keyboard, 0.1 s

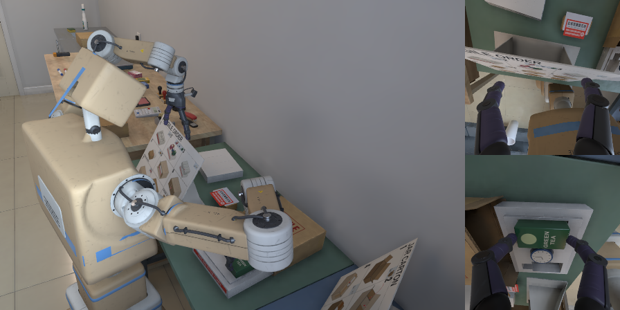R 80 790 743, -7 98 19, -84 5 -54, 83, tips 0 -51 146, 0 48 147. L -177 557 1148, 0 100 0, 65 0 -76, 126, tips 0 75 146, 0 -74 147. Base. Camera 1684, 3 50 87, 100 -5 0

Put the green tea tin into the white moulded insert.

R> f3 x15
